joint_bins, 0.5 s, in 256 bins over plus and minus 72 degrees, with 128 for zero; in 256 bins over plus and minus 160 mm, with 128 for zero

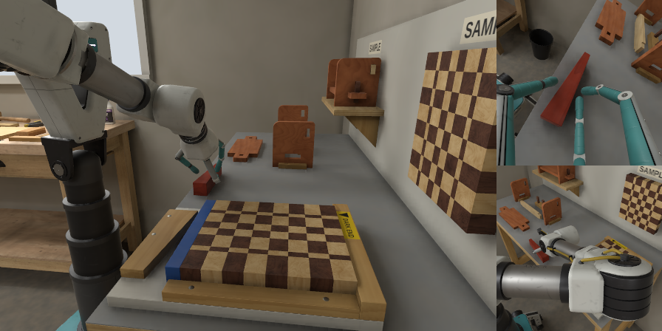R joints 101 43 -124 138 80 -21 84, 359 87 47, -12 72 -69, 99 13 -3, 34, tips 0 -49 200, 9 5 200, -9 6 200. Torso joints 365. Camera 682 -630 324, -28 91 -31, 95 30 -1

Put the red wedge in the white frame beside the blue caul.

124 128 128 126 124 128 129 50 128 128 128 128 128 128 128 128 128 128
